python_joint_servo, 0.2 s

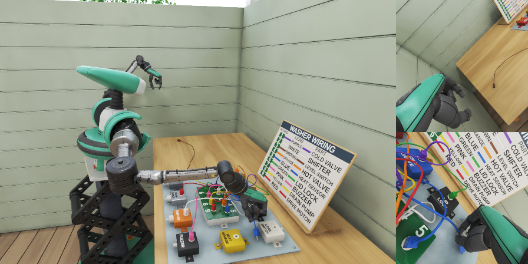R joints 118 115 -103 88 86 -55 -23, 351 -704 50, -2 -18 -98, 99 -14 1, 0, tips 15 39 125, 16 57 125, 7 43 74, -10 40 66, -21 39 60. L joints 134 78 -74 91 109 -102 -8, 423 386 380, 0 -1 -100, -85 52 0, 16, tips 15 -25 124, 16 -68 125, 7 -43 74, -10 -40 65, -21 -39 60. Torso joints 204. Base. Camera -155 -1183 594, 48 82 -32, 86 -51 0
right.servo_j([2.065, 2.011, -1.804, 1.541, 1.495, -0.953, -0.394])
right.gripper.move(0.000)
right.move_thumb(0.015, 0.039, 0.125)
right.move_index(0.016, 0.057, 0.125)
right.move_middle(0.007, 0.043, 0.074)
right.move_ring(-0.010, 0.040, 0.066)
right.move_little(-0.021, 0.039, 0.060)
left.servo_j([2.330, 1.353, -1.291, 1.588, 1.904, -1.775, -0.134])
left.gripper.move(0.016)
left.move_thumb(0.015, -0.025, 0.124)
left.move_index(0.016, -0.068, 0.125)
left.move_middle(0.007, -0.043, 0.074)
left.move_ring(-0.010, -0.040, 0.065)
left.move_little(-0.021, -0.039, 0.060)
torso.move(0.204)
base.move(0.000, 0.000, 0.000)

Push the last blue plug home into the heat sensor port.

right.move_thumb(0.015, 0.044, 0.125)
right.move_index(0.016, 0.054, 0.125)
left.gripper.move(0.015)
left.move_thumb(0.016, -0.026, 0.124)
left.move_index(0.015, -0.069, 0.125)
left.move_middle(0.006, -0.043, 0.074)
